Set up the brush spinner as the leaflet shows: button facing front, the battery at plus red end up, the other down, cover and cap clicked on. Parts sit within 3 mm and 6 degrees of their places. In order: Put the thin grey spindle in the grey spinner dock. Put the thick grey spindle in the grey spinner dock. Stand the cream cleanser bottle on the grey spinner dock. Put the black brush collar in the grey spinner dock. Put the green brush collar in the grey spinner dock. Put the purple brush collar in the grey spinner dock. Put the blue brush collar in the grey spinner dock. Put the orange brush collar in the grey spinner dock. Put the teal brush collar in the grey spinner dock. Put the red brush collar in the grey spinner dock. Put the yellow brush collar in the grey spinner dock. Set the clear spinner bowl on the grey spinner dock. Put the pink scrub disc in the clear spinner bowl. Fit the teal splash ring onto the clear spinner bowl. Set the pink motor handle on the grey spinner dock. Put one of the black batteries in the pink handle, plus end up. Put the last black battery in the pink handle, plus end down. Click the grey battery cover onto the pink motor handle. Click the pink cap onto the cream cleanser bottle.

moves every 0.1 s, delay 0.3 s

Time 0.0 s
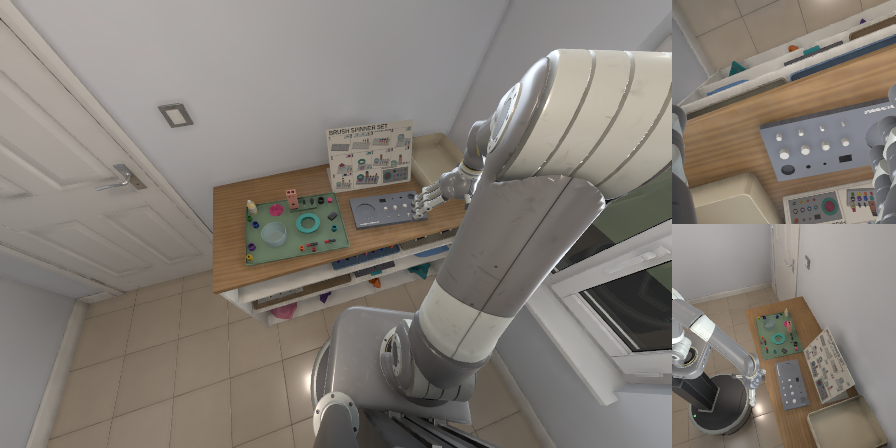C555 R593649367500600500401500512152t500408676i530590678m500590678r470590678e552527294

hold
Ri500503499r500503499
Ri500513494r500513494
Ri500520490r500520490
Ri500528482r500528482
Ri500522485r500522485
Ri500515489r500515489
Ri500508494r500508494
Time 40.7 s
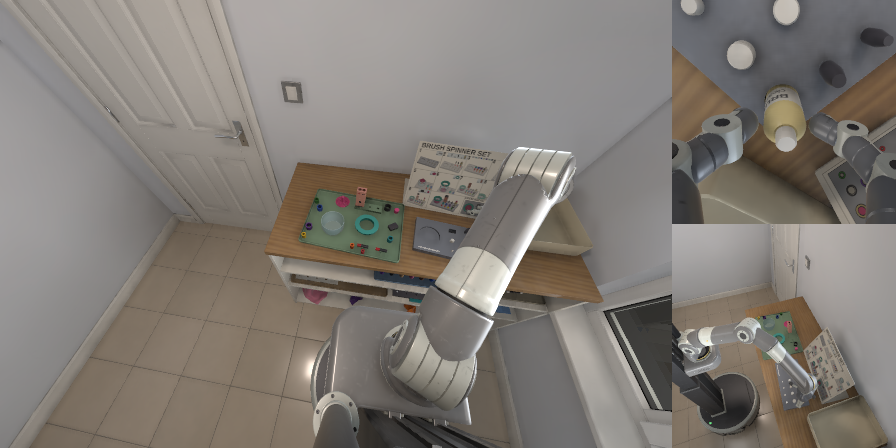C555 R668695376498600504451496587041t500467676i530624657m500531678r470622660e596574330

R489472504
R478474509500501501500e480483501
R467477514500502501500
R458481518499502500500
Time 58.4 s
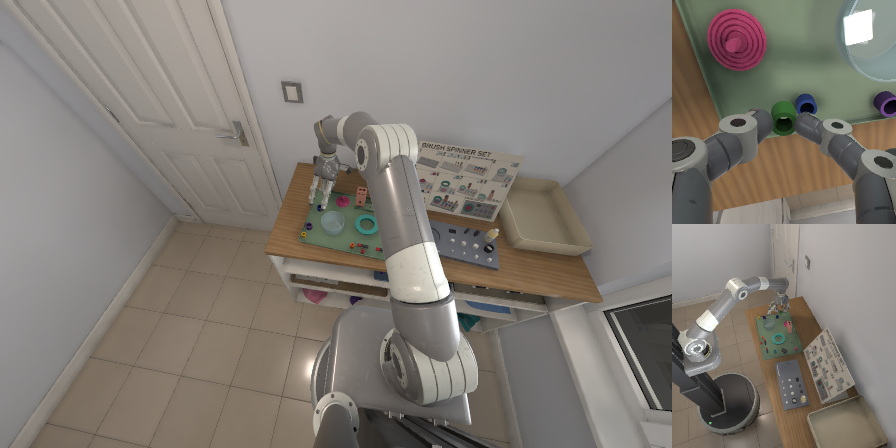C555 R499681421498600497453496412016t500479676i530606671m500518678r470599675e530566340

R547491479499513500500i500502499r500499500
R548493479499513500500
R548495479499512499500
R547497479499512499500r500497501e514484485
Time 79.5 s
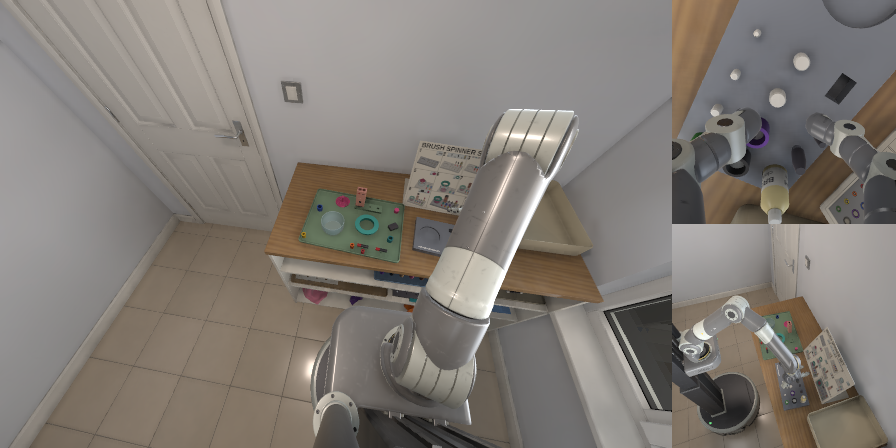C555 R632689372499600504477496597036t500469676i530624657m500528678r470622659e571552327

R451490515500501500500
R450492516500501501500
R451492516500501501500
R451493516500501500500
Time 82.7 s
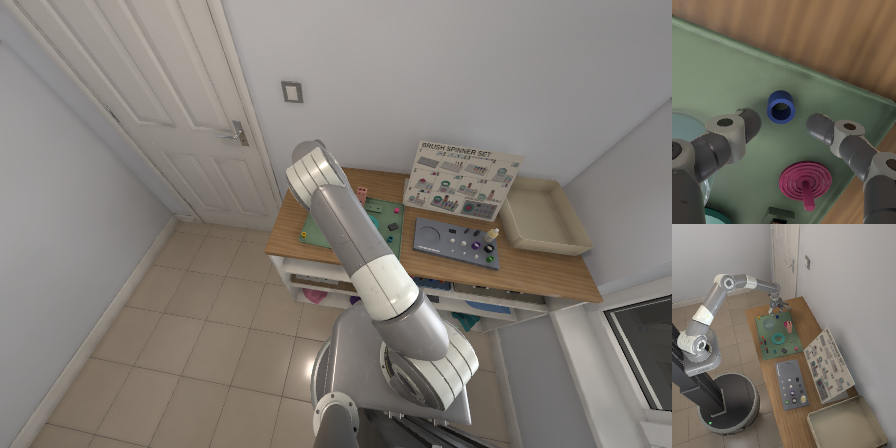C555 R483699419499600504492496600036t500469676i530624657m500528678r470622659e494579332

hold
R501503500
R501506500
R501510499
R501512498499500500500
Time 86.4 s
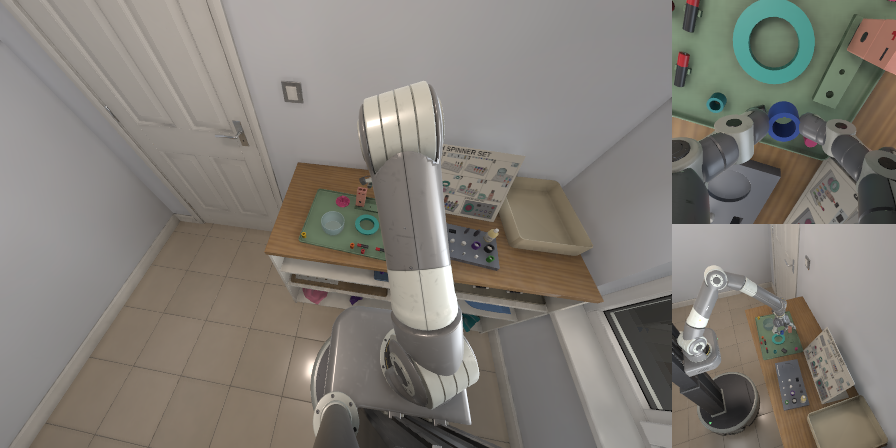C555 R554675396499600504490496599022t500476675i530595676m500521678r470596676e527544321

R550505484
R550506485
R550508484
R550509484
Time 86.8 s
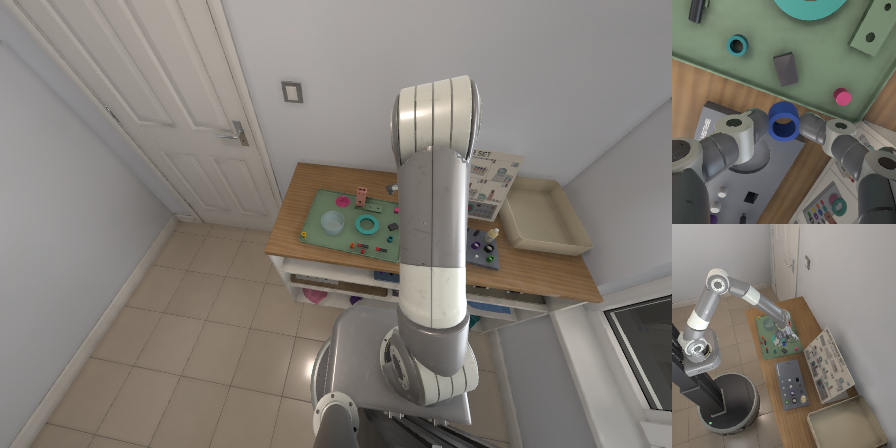C555 R576677389499600504489496599022t500476675i530595676m500521678r470596676e538543322

R550509484
R549510484e527509507
R549512484e527511508
R548513484500499500500
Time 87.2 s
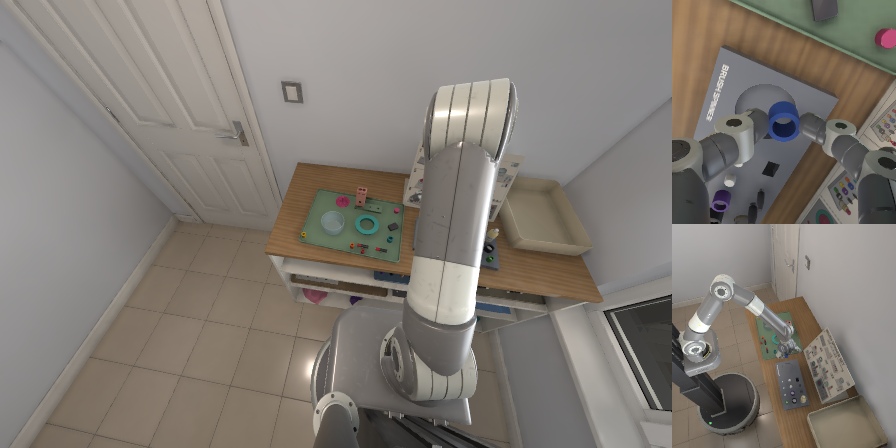C555 R599681382499600504489496599022t500476675i530595676m500521678r470596676e551545324

R548514484
R547515485
R543516486
R534516488
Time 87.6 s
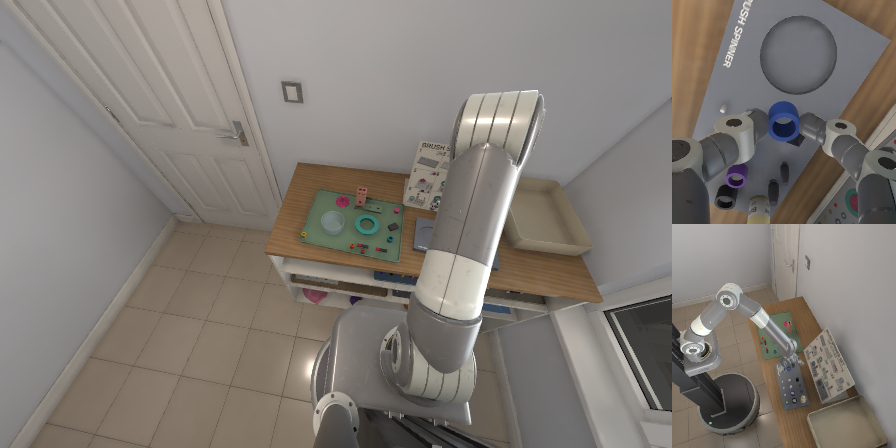C555 R621687375499600504488496599022t500476675i530595676m500521678r470596676e565550327

R526515491
R515513496
R507512498
R502507499
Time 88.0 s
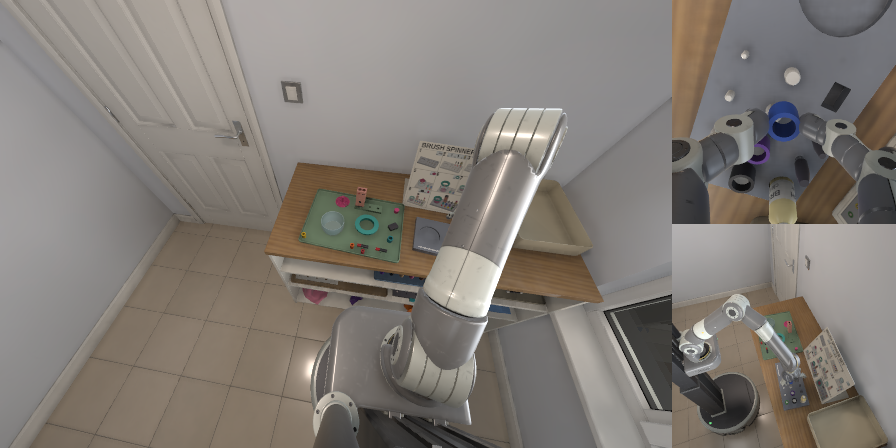C555 R637695369498600504488496599022t500476675i530595676m500521678r470596676e577557329

R500502499
hold
hold
hold
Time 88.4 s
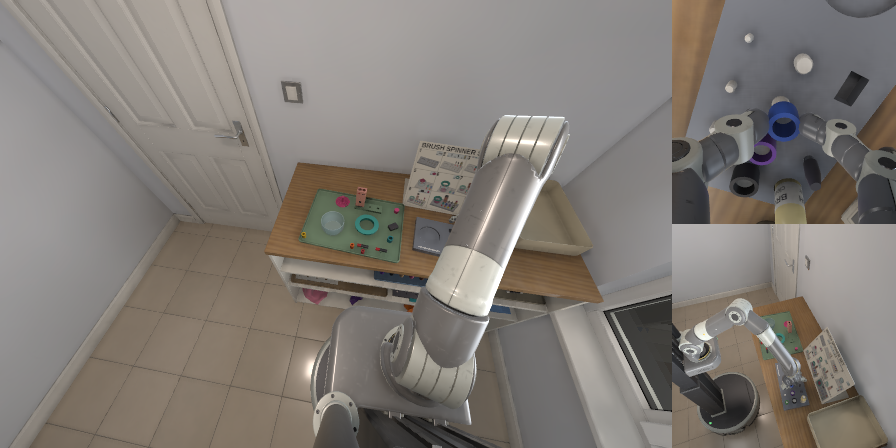C555 R638698369499600504489496599022t500476675i530595676m500521678r470596676e579559329

R500501500
R500502500
R500503500
R500503500
R500503500
R500504500e498504504
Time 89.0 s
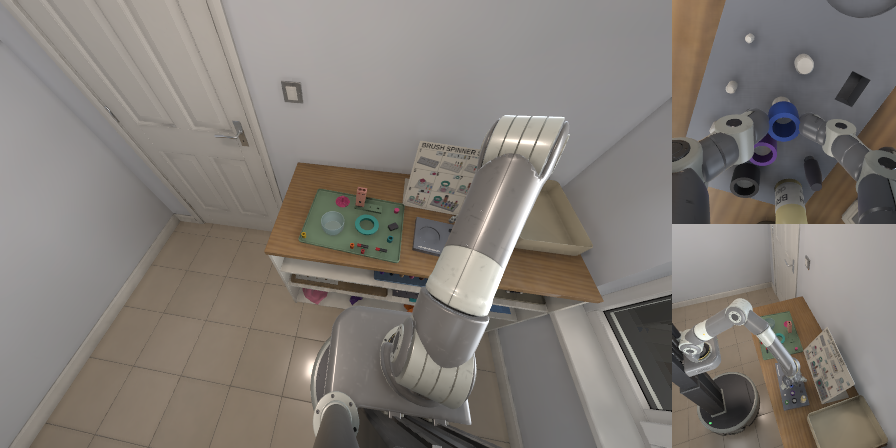C555 R638698369499600504489496599022t500476675i530595676m500521678r470596676e579559330

R500504500e499505504
R499504500
R500505500
R500505500
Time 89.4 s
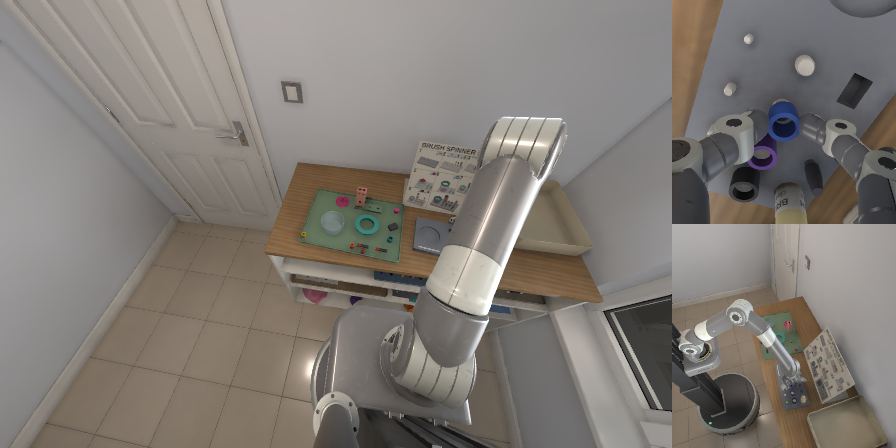C555 R638700369499600504489496599022t500476675i530595676m500521678r470596676e579561331

R500505500
R500504500
hold
hold
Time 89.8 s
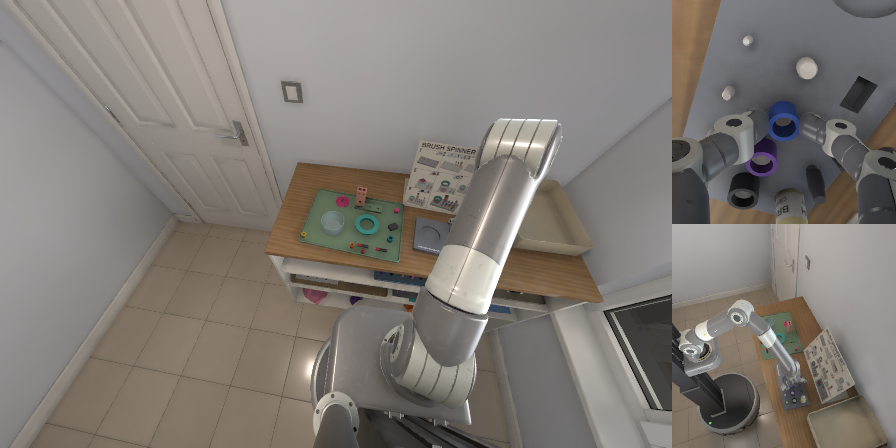C555 R638702369499600504489496599022t500476675i530595676m500521678r470596676e580562331

hold
Rt500505499m500493498
Rt500500499m500499500
Rt500498500m500501500
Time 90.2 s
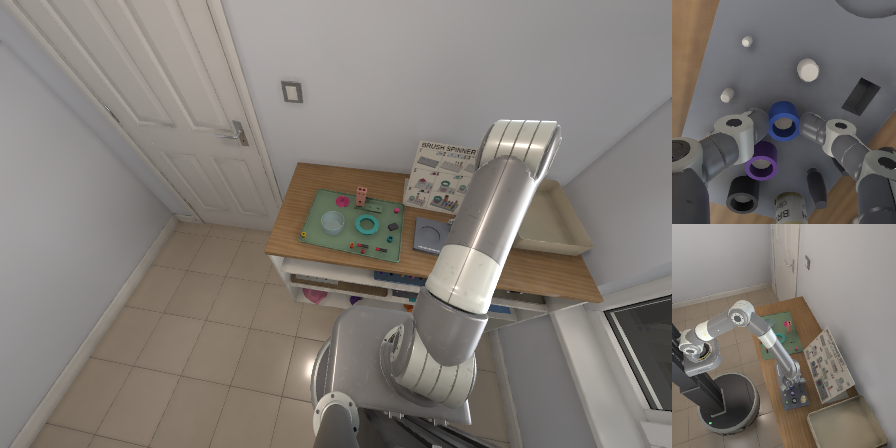C555 R638702369499600504489496599022t500476675i530595676m500521678r470596676e580562332

Rt500497500m500503500
Rt500496500m500504500
hold
Ri500504498r500504498
Ri500516491m500502500r500516491
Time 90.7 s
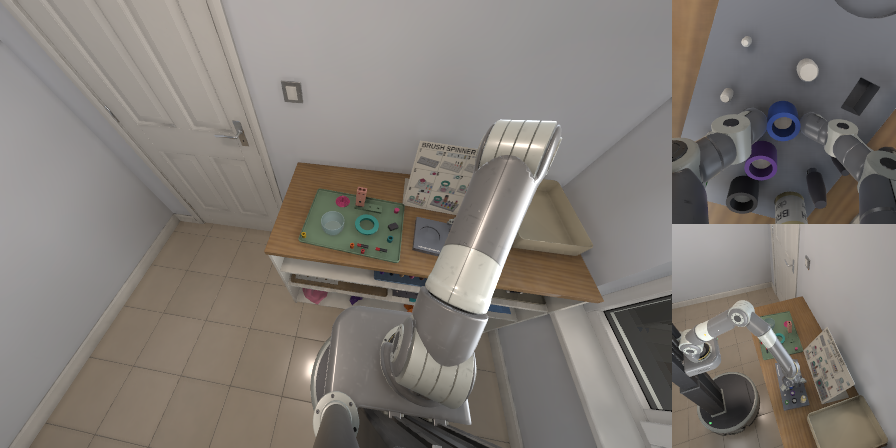C555 R638702369499600504489496599029t500473676i530595676m500525678r470596676e580562331

Rt500499500i500517491r500520488
Ri500516490r500520487
Ri500514490r500514489
Ri500510492r500510492
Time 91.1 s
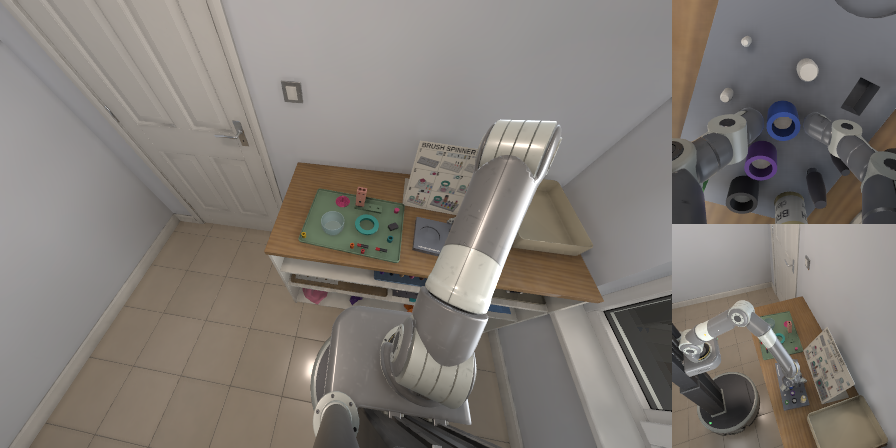C555 R638702369499600504489496599033t500471676i530607670m500527678r470608670e580562332

Rt500499500i500509492
R500497500i500505495r500504497
R500491500
R497486500499501500500
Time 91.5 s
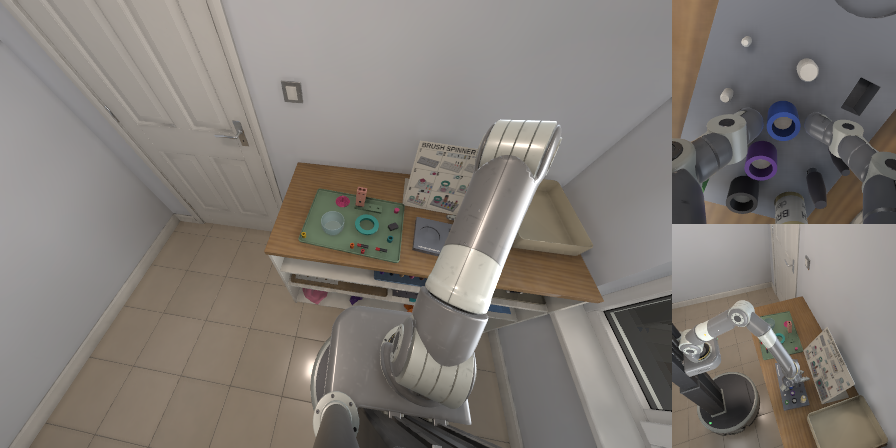C555 R638702369499600504489496599034t500470676i530622660m500527678r470624658e580562331

R493483500499503500500i500501499
R485483500500508500500t500501500m500498500
R474485500500514500500t500504499i500498502m500493498r500499501
R463489500500520500500t500501500i500501500m500498500r500500499
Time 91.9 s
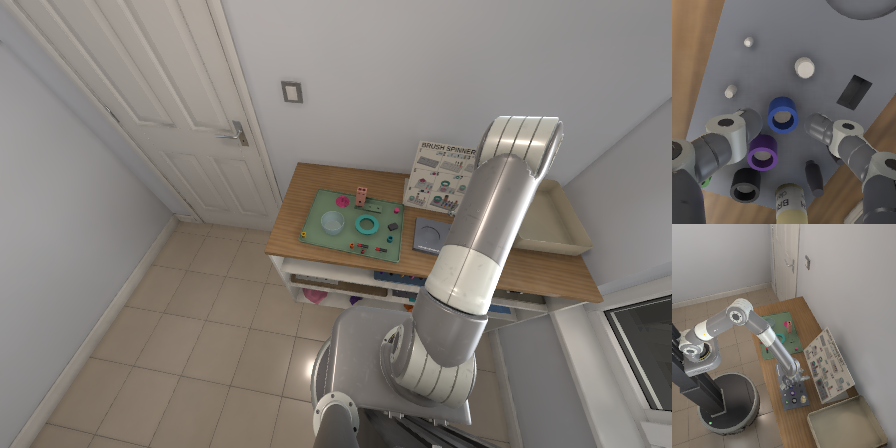C555 R637697369499600503491496600034t500470676i530624657m500527678r470625657e577558330

R454491500500524500500t500504499i500498502m500494498r500499501
R451493499500526500500t500502501i500501499m500501501r500501499
R450494499499527500500t500502500i500499501m500497500r500502498e454491500
R449496500499528501500t500500501i500502499m500502501e452494500
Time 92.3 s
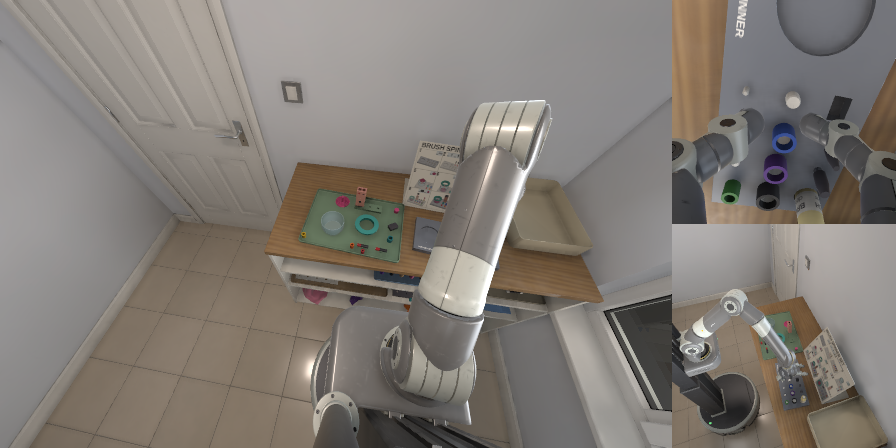C555 R621691369500600504520496598028t500472675i530624657m500523677r470622659e563551328

R448497500500528500500r500503497
R449498499500527500500
R449498499500527500500
R449500500499527500500i500502498
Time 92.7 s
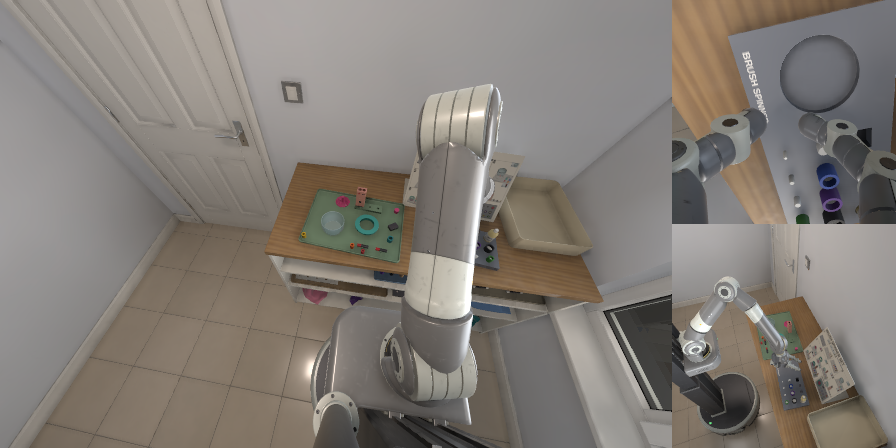C555 R599690368502600504560495580027t500473676i530625657m500523678r470621660e543547327

R449501501499527501500i500502498e451506492
R449501500500528501500
R449502499500527500500
R449502499499527500500
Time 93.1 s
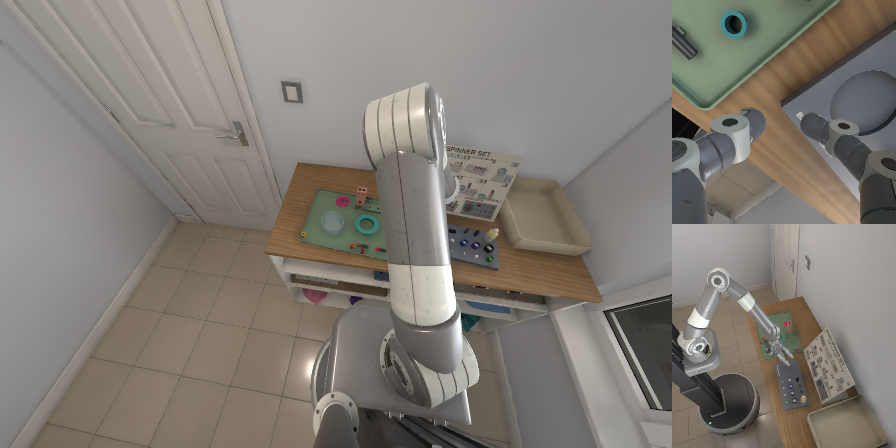C555 R576689368504600503588496548028t500473676i530623659m500524678r470622659e522548323

R449503500499528500500i500503497
R449505501500527500500
R449506500500527500500
R451507499500527500500e459521481
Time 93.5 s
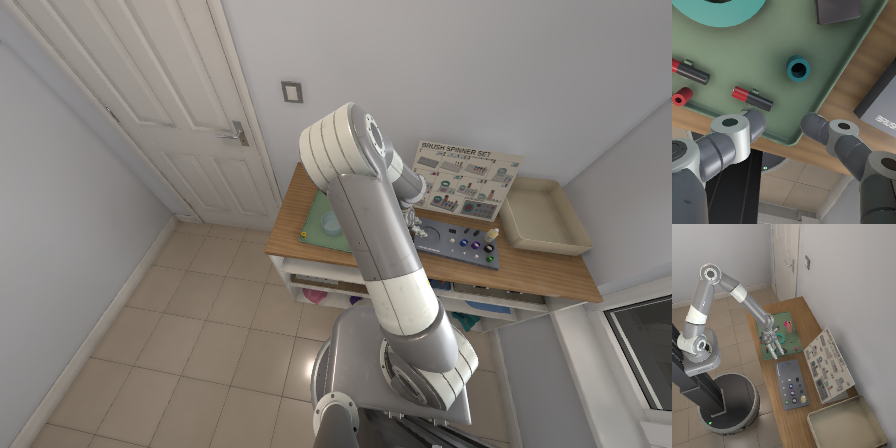C555 R553690368505600500600495506028t500473676i530623659m500524678r470622659e501552316

R453508500500525501500e463522482
R459510500500522501500
R468511500500518500500
R478511500500512500500
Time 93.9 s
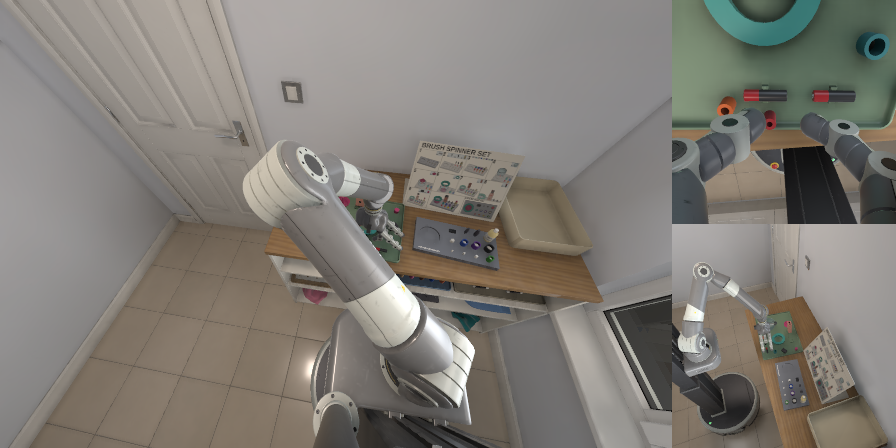C555 R531693368505600498594495466028t500473676i530622659m500524678r470622659e482561307

R487511499500507501500
R494508500500503501500
hold
hold
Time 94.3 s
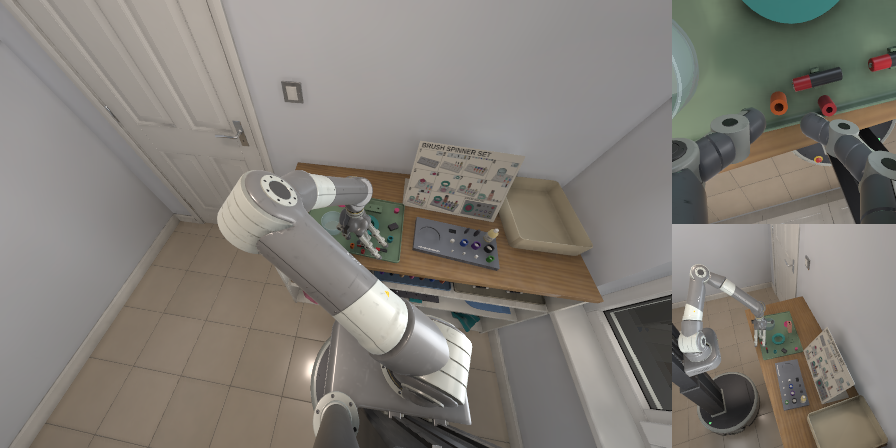C555 R520698367504600497584495447028t500473676i530622659m500524678r470622659e475568303

hold
R501503500
R501507499
R502510499
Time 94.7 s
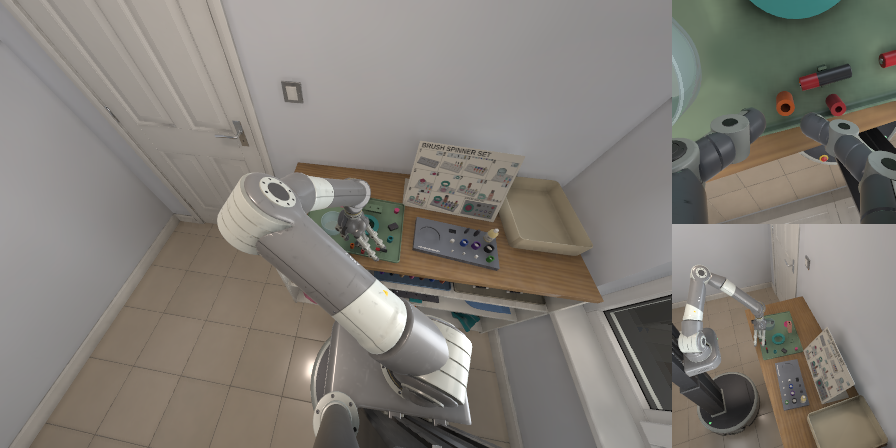C555 R519699367504600497584495446028t500473676i530622659m500524678r470622659e474569304

R502511499
R501511500
R500510500t500505500i500502498m500497500r500503497
R500507499m500496500
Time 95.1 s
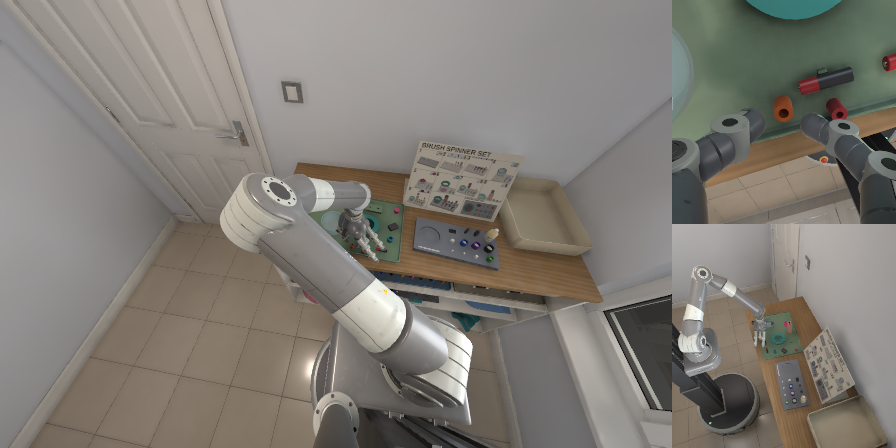C555 R520703367504600497584495447028t500473676i530622659m500524678r470622659e474571306

R501503500t500505500m500496500
R501501500t500505500i500503497m500496500r500503497
R500501500t500505500m500496500
Rt500505500m500496500
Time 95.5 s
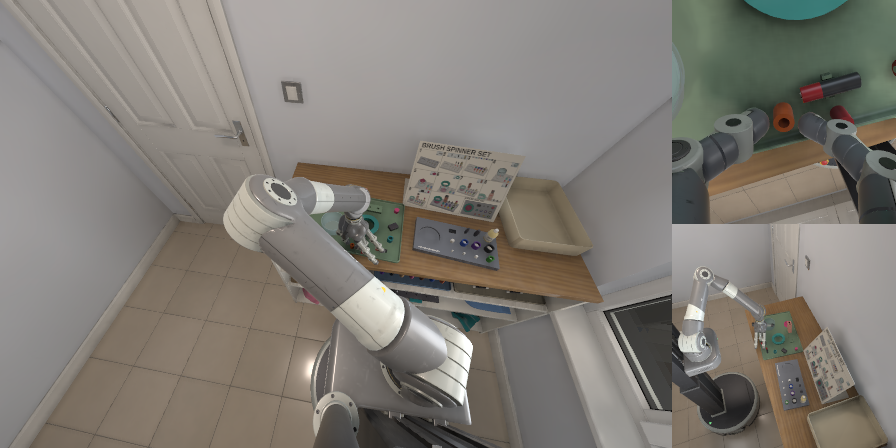C555 R520706367504600497584495447020t500477676i530621660m500521678r470622660e474573307

Rt500505500m500496500
Rt500502499m500497499r500503497
Rt500505498i500501499m500492497r500501499
R500499500500501500500t500508496i500497502m500486494r500497503
R501494500t500509496i500493505m500486494r500494505
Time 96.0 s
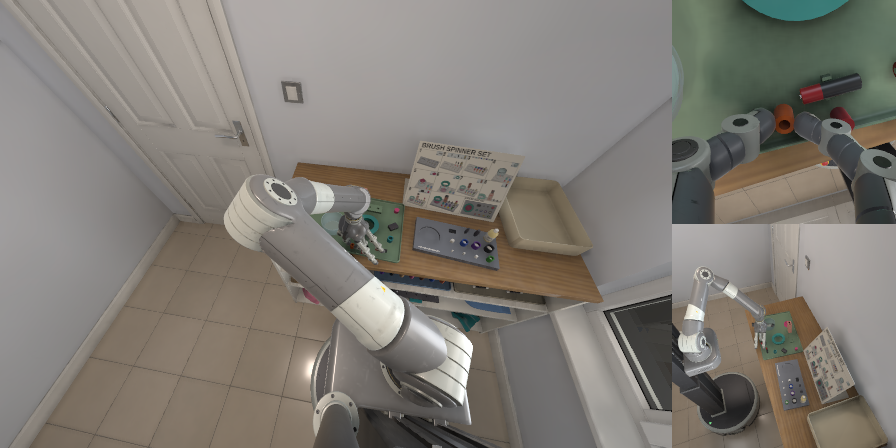C555 R520706367504600497584495447013t500481676i530621660m500518678r470621660e474573307

R503489499t500510496i500493506m500485494r500492506
R511485499500501500500i500495503r500492506
R522484498500502500500t500509497i500498501r500494504
R534485497500503500500i500497502r500495504
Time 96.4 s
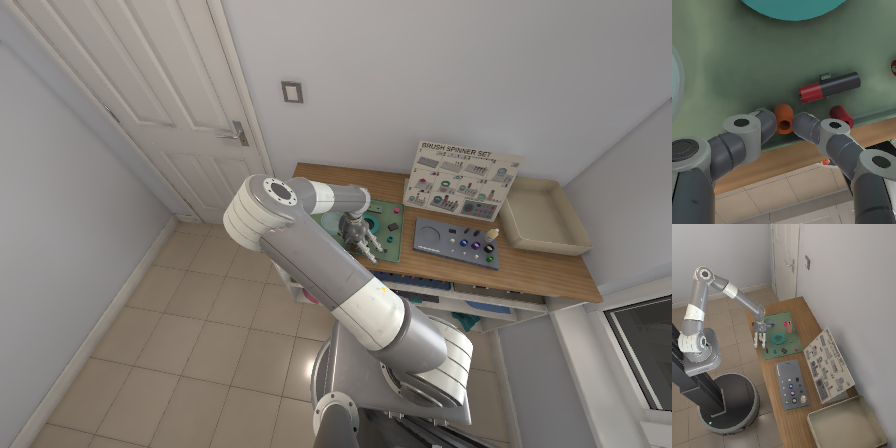C555 R520704367504600497584495446011t500482675i530612667m500517677r470617664e474572306

R542486496500503500500i500493504r500496503
R548488496500504500500r500495503e520492517
R551489496500505500500i500496502r500498501
R551491495499505500500i500496502
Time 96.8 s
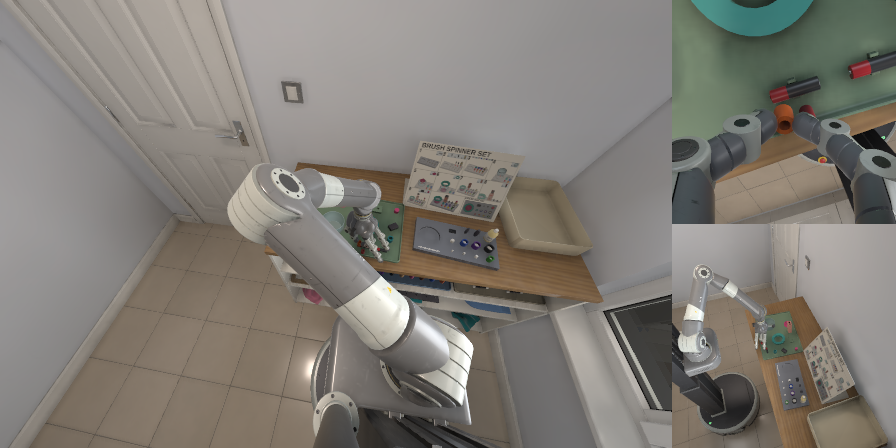C555 R532698366504600498582495443011t500482676i530609670m500517677r470609670e481566310

R552492495499505499500i500496502r500498501
R552493495500504499500
R551494495500504500500i500496502r500496502
R552495495500505500500
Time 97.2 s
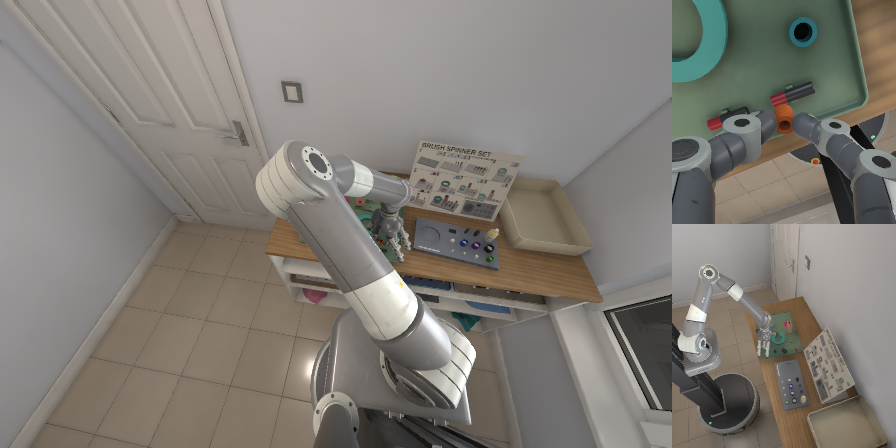C555 R554693364503600497578495437011t500482676i530602673m500517677r470606671e492563319

R552496496500505499500e530504522
R552497496500505499500i500498500r500497501e531506521
R552497495500505499500e534506520
R552498495500505500500i500498500r500496502e536506519
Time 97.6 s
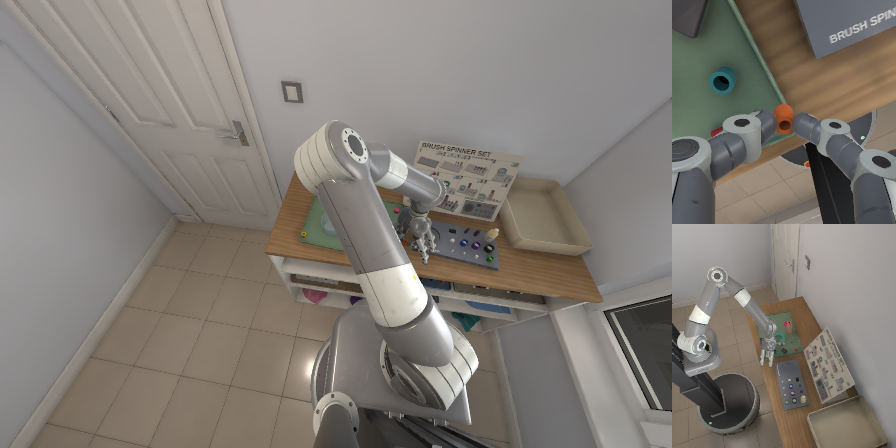C555 R577691362503600497573496432011t500482676i530598675m500517677r470602673e507562329

R552499495500504500500i500499501r500496502e537508518
R552500495500504499500
R552501496500505499500
R550503496501505499500
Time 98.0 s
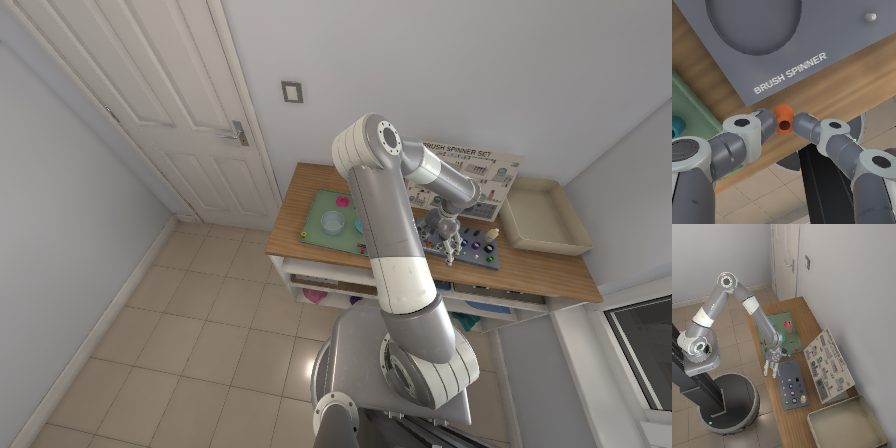C555 R601690360503600496568495427011t500482676i530595676m500517677r470598675e523566338

R546506496501504499500
R538509496500503499500
R528511497500503500500
R516511499
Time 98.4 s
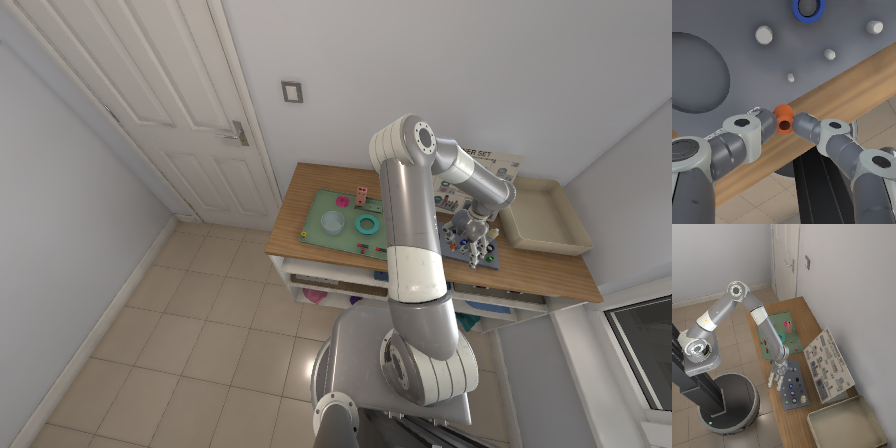C555 R624691358503600496562495422011t500482676i530595677m500517677r470596676e541571344

R507510499
R502506500
hold
hold
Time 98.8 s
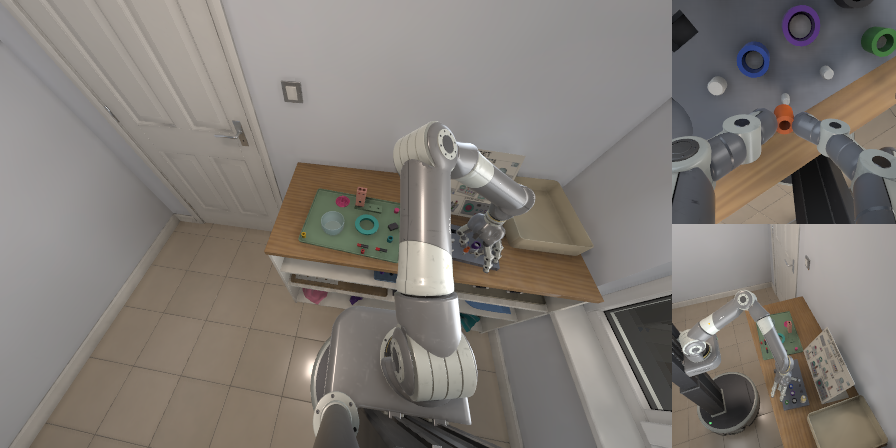C555 R634696357502600496560495420011t500482676i530595677m500517677r470596676e549575347

hold
R500501500500500499500
R500502499
R500503499
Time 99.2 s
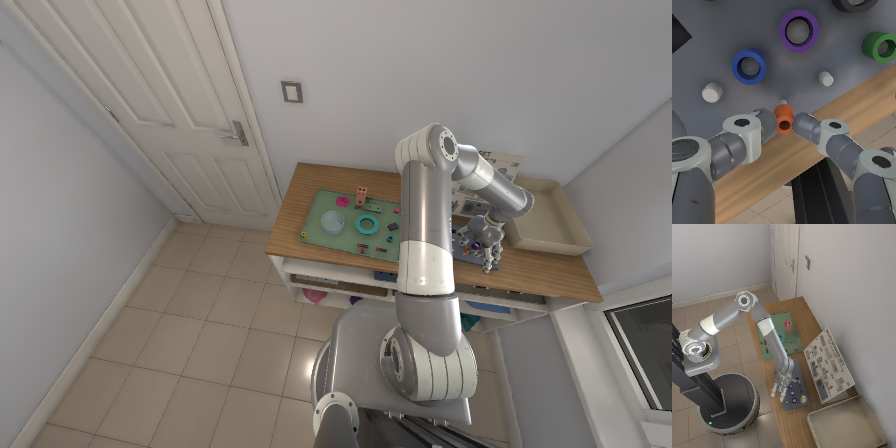C555 R635697357503600496560495420011t500482676i530595677m500517677r470596676e550576347

R500503500
R500503500
R500504500
R500504500
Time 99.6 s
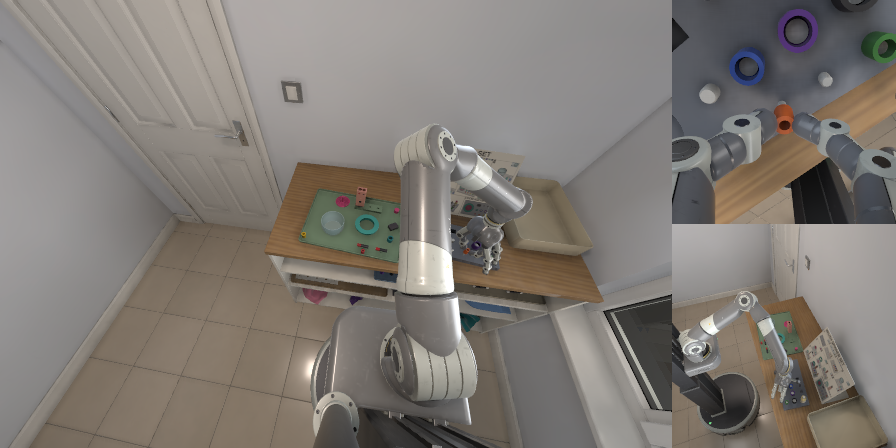C555 R635698357504600496560495420011t500482676i530595677m500517677r470596676e549576347

R500504500
R500504500
R500504500
R500504500
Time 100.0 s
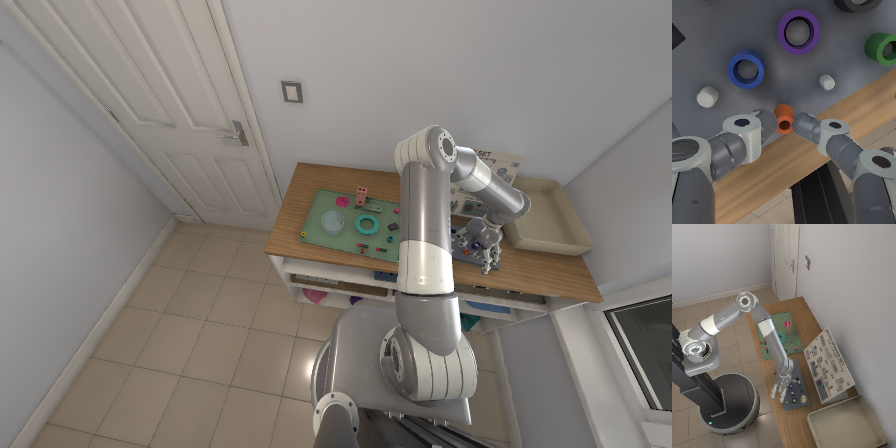C555 R635700357503600496560495420011t500482676i530595677m500517677r470596676e550577348

R500505500
hold
R500501500
hold
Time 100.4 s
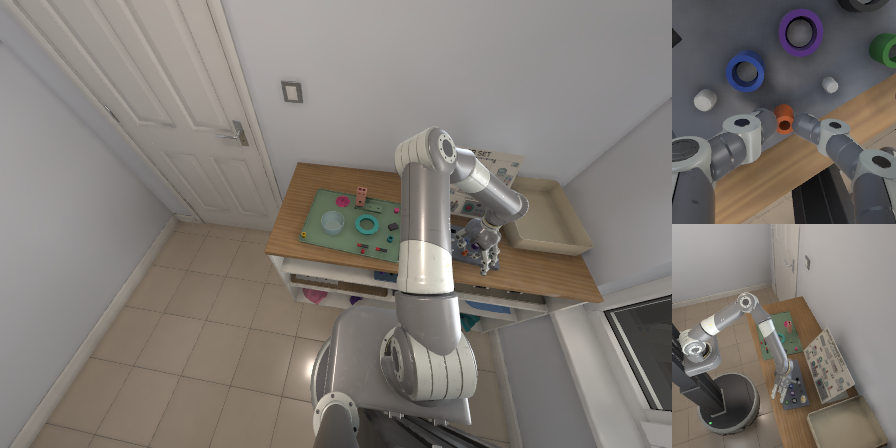C555 R635702357503600496560495420011t500482676i530595677m500517677r470596676e550579348

hold
Rt500504499m500493498
Rt500499500m500499500
Rt500498500m500501500
Rt500497500m500503500
Rt500496500m500504500
Rm500504500
Rt500496500i500509496m500502500r500508496
Ri500517491m500501500r500517490
Ri500521487m500501500r500521487
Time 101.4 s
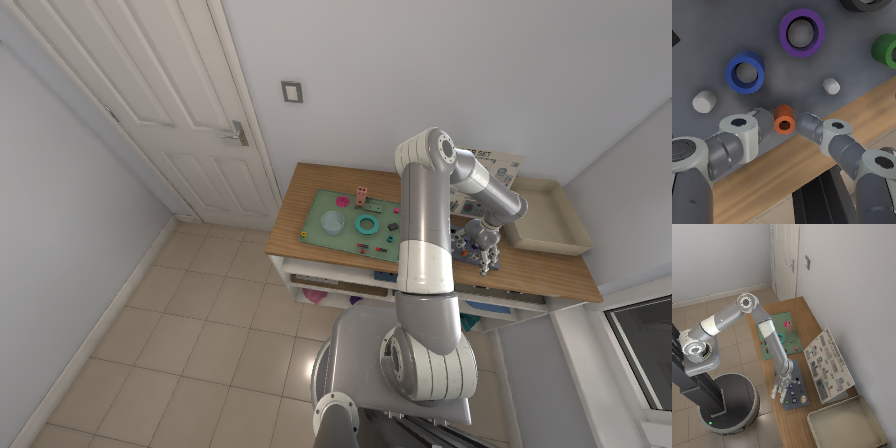C555 R635702357503600496560495420020t500478676i530595677m500521678r470596676e550579348

Ri500517488r500519487
Ri500513490r500513490
Ri500509492r500508493
Ri500506495r500505496
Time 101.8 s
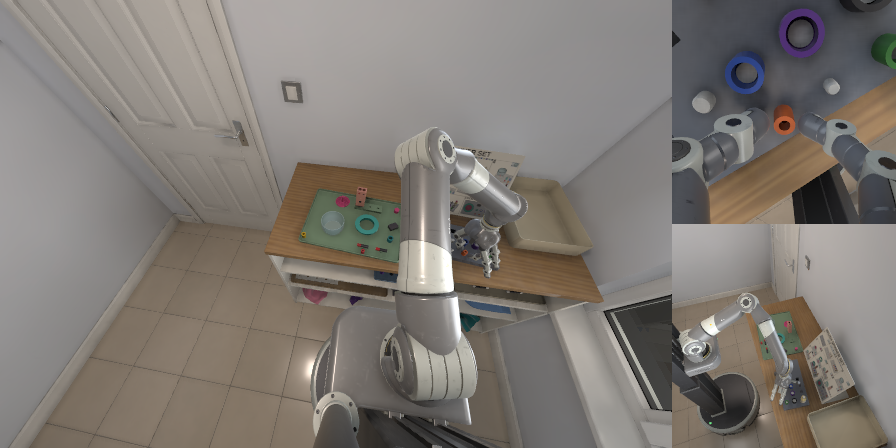C555 R635702357504600496560495420023t500476676i530614665m500522678r470616664e550579348

hold
Ri500505496
R500497500i500503497
R500492500
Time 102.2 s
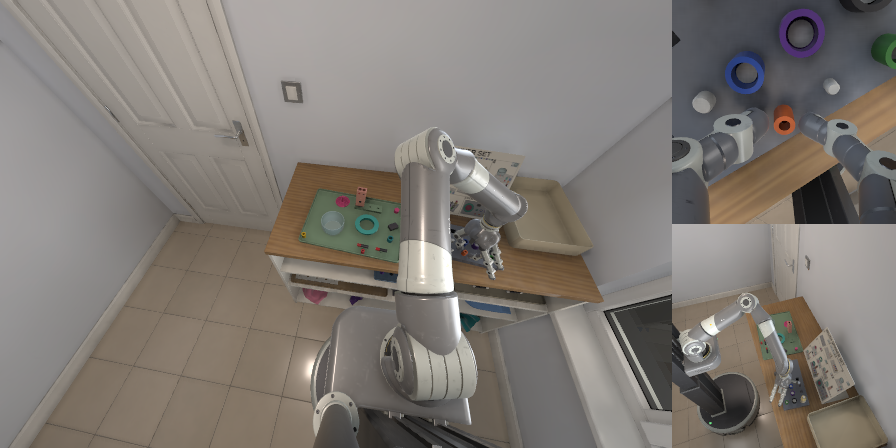C555 R635702357504600496560495420024t500475676i530623659m500522678r470625657e550579348

R496487500t500494500m500505500e492494498
R490486502i500503497
R480489506500499500500t500495500
R470492507
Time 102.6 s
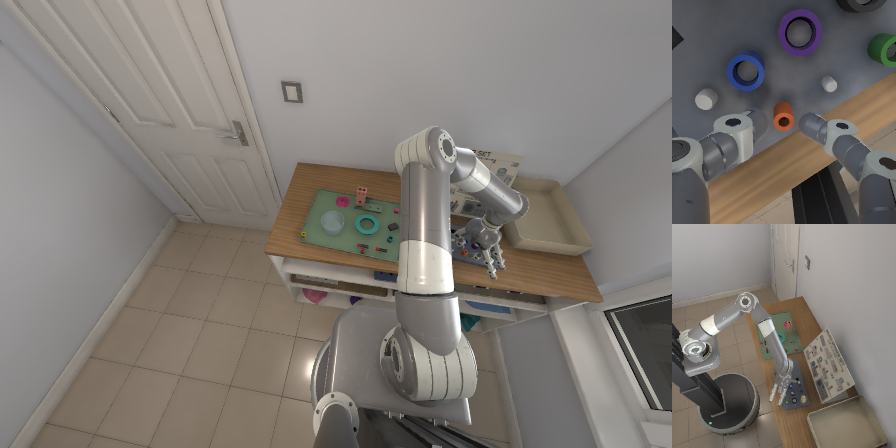C555 R634699357504600496560495420025t500475676i530622659m500523678r470624657e549577348

R461495509500499500500m500501500
R455496511500498501500
R452498512500498501500
R451499513500498500500e460497490
